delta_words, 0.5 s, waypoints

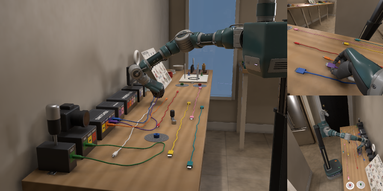R 79 418 1779, 13 85 50, 97 1 -26, 5, tips 16 33 124, 16 61 125, 7 45 63, -10 42 56, -22 42 51. Base. Camera 454, 0 23 97, 100 2 0

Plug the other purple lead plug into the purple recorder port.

R left 13 up 48 near 44 tipaway 1 ccw 5 close 5t501511497i502488496m500500500r499500500l501499501 B500500500
